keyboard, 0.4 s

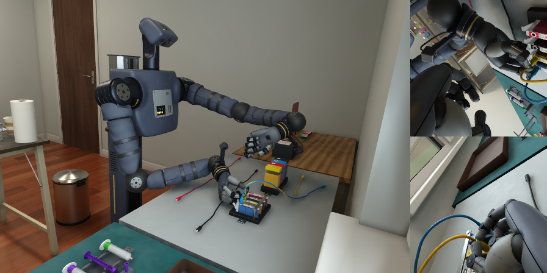R 161 410 819, 80 20 -57, -59 8 -80, 0, tips 21 39 107, 19 55 110, 7 44 69, -10 41 61, -21 40 55. L 178 281 855, -47 22 -86, 74 -43 -51, 5, tips 18 -32 106, 18 -62 108, 6 -44 74, -10 -41 66, -21 -39 60. Base. Camera 469, 1 25 97, 100 -6 0

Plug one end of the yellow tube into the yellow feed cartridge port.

R> d1 r18 k1 l2 thumb 1 2 -2 index 0 -2 -2 ring 0 0 -1 L> w1
